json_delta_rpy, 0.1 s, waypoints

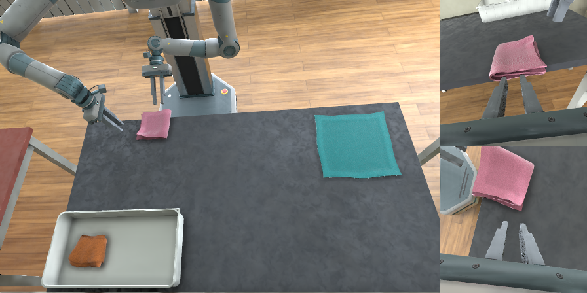R 555 -190 93, 7 27 -96, 99 10 10, 25. L 395 -51 33, 88 -1 -48, -3 -100 -2, 26. Base. Camera 1167 357 1056, -45 -11 -89, 0 99 -12

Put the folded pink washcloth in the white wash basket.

{"right": {"position": {"x": -54.6, "y": -7.3, "z": -8.0}, "rotation": {"roll": 7.4, "pitch": -15.9, "yaw": 1.6}}, "left": {"position": {"x": -2.1, "y": 18.3, "z": -3.4}, "rotation": {"roll": -24.7, "pitch": 4.6, "yaw": 10.5}}, "base": {"forward": 0.6, "left": -0.2, "turn_left": 0.0}}
